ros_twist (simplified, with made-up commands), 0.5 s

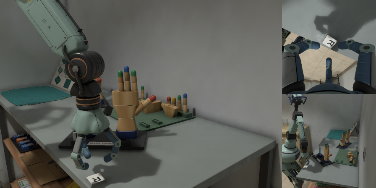R 291 -316 53, 0 0 -100, -3 -100 0, 52, tips 0 -34 136, 30 17 135, -30 17 135. Base. Camera 24 -882 372, 59 78 -22, 79 -61 -3

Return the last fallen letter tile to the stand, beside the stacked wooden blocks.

twist: {linear: {x: 0.000, y: -0.004, z: -0.018}, angular: {x: 0.00, y: 0.01, z: -0.09}}
gripper: {position: 0.052}
thumb: {thumb_x: 0.000, thumb_y: 0.000, thumb_z: 0.000}
index: {index_x: 0.000, index_y: 0.000, index_z: 0.000}
middle: {middle_x: 0.000, middle_y: 0.000, middle_z: 0.000}
cmd_vel: {linear: {x: 0.000, y: 0.000}, angular: {z: 0.000}}
